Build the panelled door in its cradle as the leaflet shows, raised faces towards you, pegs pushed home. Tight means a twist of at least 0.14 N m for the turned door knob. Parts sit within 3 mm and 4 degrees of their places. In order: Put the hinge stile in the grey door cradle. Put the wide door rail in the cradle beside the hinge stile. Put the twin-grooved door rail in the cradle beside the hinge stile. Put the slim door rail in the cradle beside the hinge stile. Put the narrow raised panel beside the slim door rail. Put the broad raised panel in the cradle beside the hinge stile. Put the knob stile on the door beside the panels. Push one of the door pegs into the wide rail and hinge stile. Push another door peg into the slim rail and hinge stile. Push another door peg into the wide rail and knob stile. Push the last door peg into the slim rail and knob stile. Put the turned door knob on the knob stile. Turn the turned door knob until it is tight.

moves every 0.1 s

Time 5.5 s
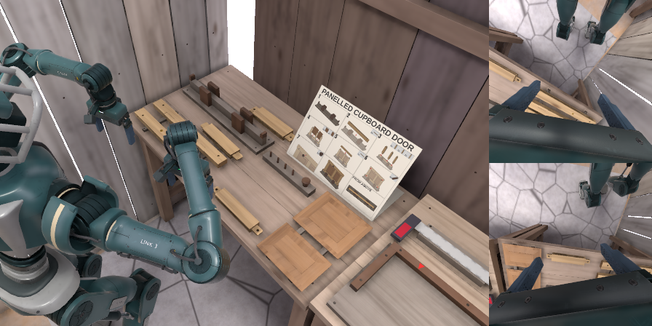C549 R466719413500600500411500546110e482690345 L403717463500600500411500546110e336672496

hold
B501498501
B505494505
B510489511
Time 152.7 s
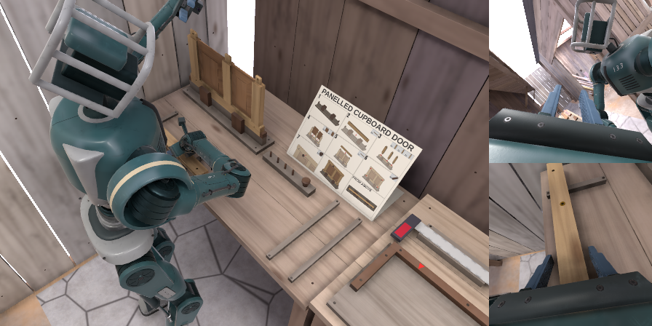C549 R438785515458575551577500564067e494720424 L461639507509482402446582480035e401699547

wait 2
R501500500
hold
R501500500500500500467
R500500500
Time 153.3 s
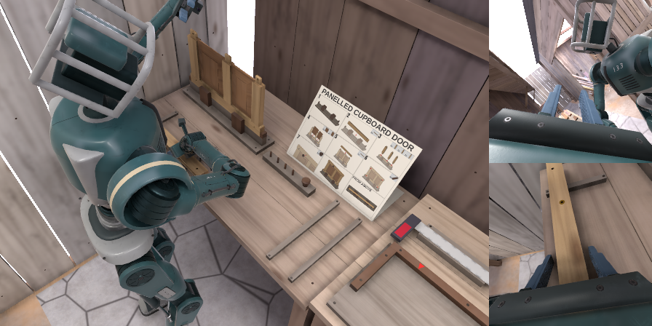C549 R438785515458575551577500564064e494720424 L461639507510482402446582480035e401699547

hold
hold
hold
hold
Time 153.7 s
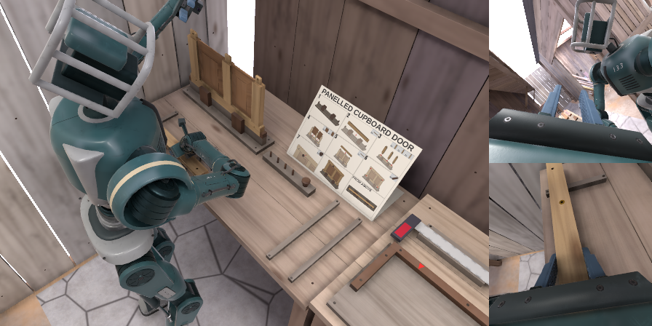C549 R438785515458575551577500564045e494720424 L461639507510482402446582480035e401699547

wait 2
R500496500 L504499500501500503513
R500491500 L509497500501499508500
R502481500501500500500 L517494500502499514500
R505474500503499499500 L523493501504499520500
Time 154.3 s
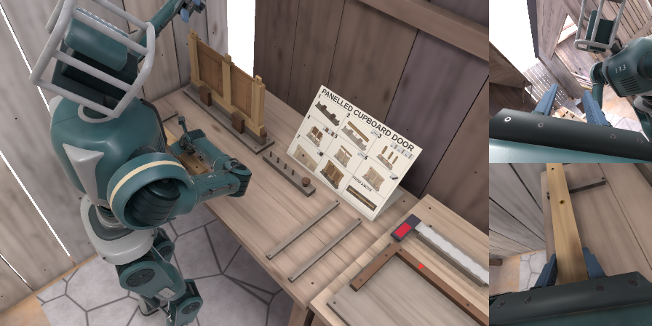C549 R438783515458576551577500564045e495719424 L464638507512484402440578480048e404696547

R512468499504498498500 L528493501504498524500
R517466498505498497500 L529495501504497525500
R522466498506498497500e523480491 L528498501505497525500
R527466498507497495500 L528501501505497525500
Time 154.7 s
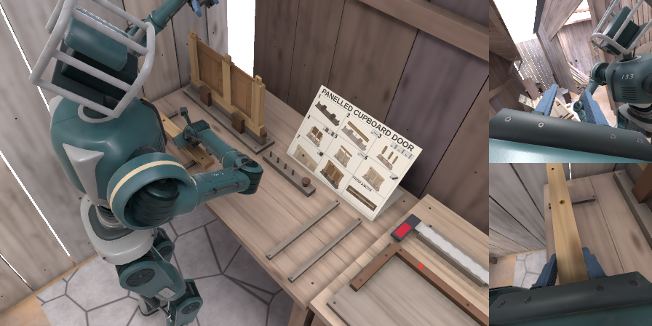C549 R445768514460574555575491566045e504711421 L477636508518497402415550483048e411686548

R534465497508496494500 L527505501505496526500
R538465496510495493500 L526508501505495526500
R540464496511495493500 L524512501505494525500
R540464497511495492500 L523516501505494524500
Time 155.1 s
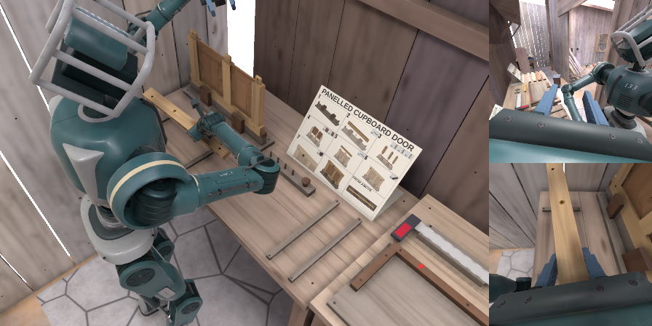C549 R461753512464570561568475569045e515702413 L488639509523512403404517479048e417678547

R540464497510495492500 L522520502505493524500
R540464497510496492500 L521523503505493524500
R541464496510496493500 L520525504505492524500
R541464496511495493500 L519528504506492524500
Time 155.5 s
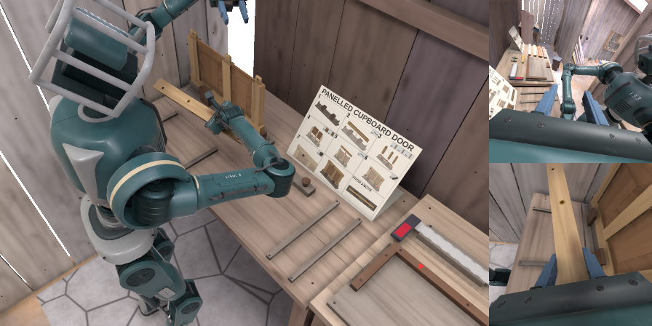C549 R477738511467565568559457569045e523693404 L497648510525527407406484470048e421673546

R541463497511495492500 L517531505506491524500
R540464496510496492500 L516534506506490523500
R540464496510496492500 L514537507506489522500
R540464496511496492500 L514539508507488522500
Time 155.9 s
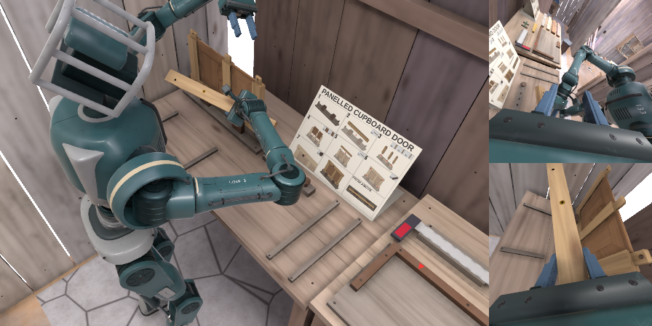C549 R494722509469558575547441566045e527687394 L504663512526544414422457455048e424672545

R541464497511496492500 L513541509507488522500e504497498
R540464496511496492500 L511542510507488522500e504496498
R538465496510496493500 L510542510507488520500
R535468497509496493500 L509539509507488518500
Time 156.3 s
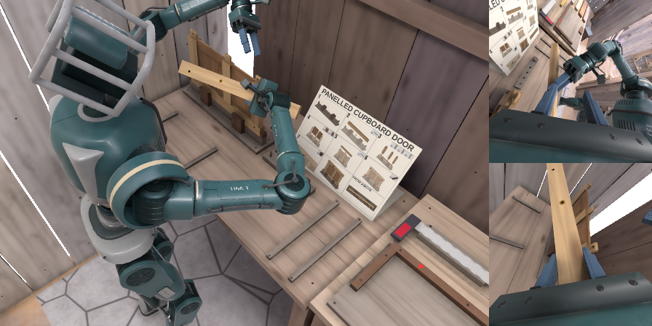C549 R509709507469551580536428559045e528686388 L508678516524558422444443440048e426671544

R527477498507497495500 L507530507505491514500
R517485499505498497500 L504518505503494509500
R507493499 L501509502
L500502500
